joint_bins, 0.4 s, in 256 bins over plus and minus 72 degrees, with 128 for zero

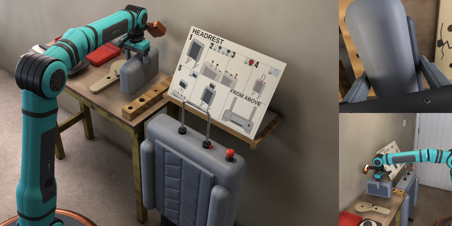R joints -32 13 87 0 80 6, 684 385 926, -1 0 -100, -43 90 0, 79. Camera 27 -893 1864, 42 64 -65, 84 -54 1

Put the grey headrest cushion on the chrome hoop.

136 121 124 128 138 96 159
